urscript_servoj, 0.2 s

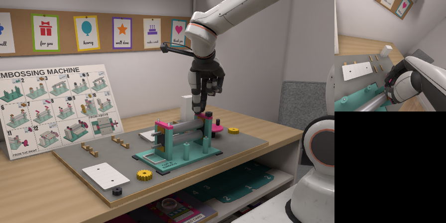R joints -4 -7 124 -58 57 67, 541 -72 157, 2 -1 -100, 60 -80 2, 12, tips 21 51 176, 35 83 178, 9 86 177, -14 60 80, -31 59 72. Torso joints 476. Base. Camera -160 634 415, 75 -61 -27, -63 -78 2
servoj([-0.0626, -0.1296, 2.1584, -1.0102, 0.9957, 1.1642])
rq_move(232)
set_thumb([0.021, 0.051, 0.176])
set_index([0.035, 0.083, 0.178])
set_middle([0.009, 0.086, 0.177])
set_ring([-0.014, 0.060, 0.080])
set_little([-0.031, 0.059, 0.072])
set_torso([0.476])
set_base([0.000, 0.000, 0.0000])

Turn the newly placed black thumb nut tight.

servoj([-0.1126, -0.0497, 2.0769, -1.0942, 1.2145, 1.3140])
rq_move(255)
set_thumb([0.025, 0.074, 0.168])
set_index([0.032, 0.069, 0.173])
set_middle([0.008, 0.076, 0.173])
set_ring([-0.014, 0.061, 0.079])
set_little([-0.030, 0.059, 0.072])
set_base([0.000, 0.000, 0.0001])
